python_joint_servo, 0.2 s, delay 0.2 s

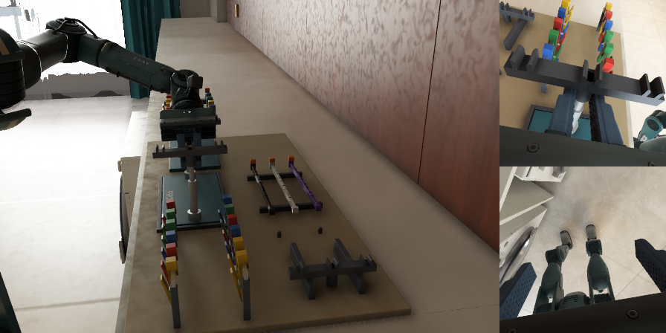R joints 112 39 -89 109 -69 98 -108, 395 -133 258, 0 0 -100, 0 -100 0, 110. L joints 83 126 -101 111 -27 57 -93, 277 456 143, 60 -63 -50, -72 -69 0, 17. Torso joints 490. Base. Camera 878 -189 481, -54 75 -37, 82 58 -2
right.servo_j([1.957, 0.682, -1.560, 1.907, -1.201, 1.707, -1.887])
right.gripper.move(0.110)
left.servo_j([1.441, 2.204, -1.770, 1.932, -0.466, 1.003, -1.619])
left.gripper.move(0.017)
torso.move(0.490)
base.move(0.000, 0.000, 0.000)

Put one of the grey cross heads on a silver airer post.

left.servo_j([1.451, 2.193, -1.811, 1.920, -0.463, 0.989, -1.650])
left.gripper.move(0.000)
